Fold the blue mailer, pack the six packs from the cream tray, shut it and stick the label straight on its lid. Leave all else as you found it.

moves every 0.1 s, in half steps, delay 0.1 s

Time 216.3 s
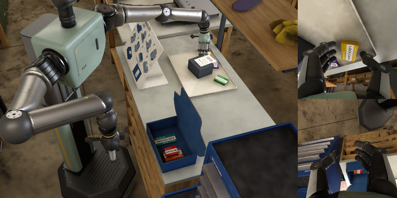C546 R458762422500600500483500598037t500472645i523526646m500526647r477527647e398670386 L593800650516597482544509589061t500542645i523464646m500463647r477464647e515709618

L494500499t500495500i500505500m500505500r500505500
L494502499t500495500i500505500m500505500r500505500
Lt500495500i500505500m500505500r500505500
L496502498t500495500i500505500m500506500r500505500
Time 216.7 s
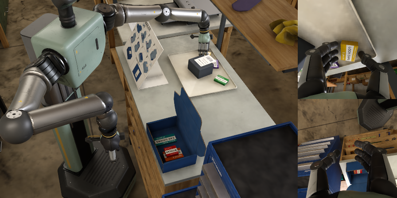C546 R458762422500600500483500598037t500472645i523526646m500526647r477527647e398670386 L593800650516597482544509589051t500537645i523469647m500469647r477469647e515709619

Lt500495500i500505500m500506500r500505500
Lt500495500i500505500m500506500r500505500
Li500505500m500506500r500505500
Lt500495500i500505500m500506500r500505500
